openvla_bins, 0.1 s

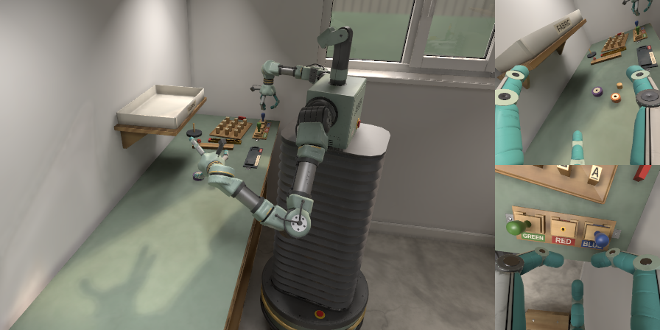R 114 -334 2157, -3 88 48, 53 -39 75, 42, tips 0 -29 133, 25 14 133, -25 14 132. L -159 -33 1370, -32 -30 90, 94 -18 28, 142, tips 0 82 147, 71 -41 147, -71 -41 147. Base. Camera 875, 2 -88 -48

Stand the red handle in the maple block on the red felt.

128 128 128 128 128 128 74 128 128 128 128 128 128 128 128 128 128 128 128 128 128 128 255 128 128 128 128 128 128 128 128 128 127 124 133
